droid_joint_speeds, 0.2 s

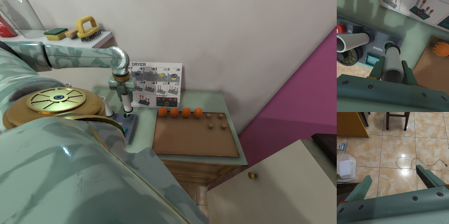R joints -20 0 54 31 120 21 115, -203 -455 516, -41 -42 -81, -84 51 16, 110. L joints 78 112 -87 121 115 -97 92, 232 541 983, -9 7 -99, 78 -61 -12, 39. Torso joints 358. Base. Head 50 49. Camera 109 60 1391, 43 50 -75, 76 -65 0

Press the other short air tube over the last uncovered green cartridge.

[0.00, 0.00, 0.00, 0.00, 0.00, 0.00, 0.01, 0.00, -0.02, 0.08, -0.23, -0.10, -0.21, 0.28, -0.22, 0.73, 0.000, 0.000, 0.000, 0.00, 0.00, 0.00]
